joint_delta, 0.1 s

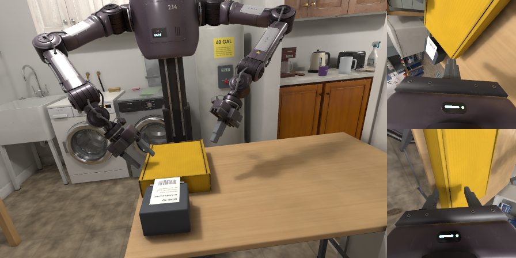R joints 62 48 -101 84 -34 15 -53, 471 -134 83, 4 60 -80, 5 80 60, 63. L joints 69 55 -110 101 -12 -6 -31, 511 115 145, 41 -56 -72, -28 67 -68, 0. Torso joints 883. Base. Camera 1169 -1 436, -93 7 -35, 10 99 -8

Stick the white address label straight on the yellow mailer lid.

R477504520440535616472491 L500500500499500500500501 B500500500
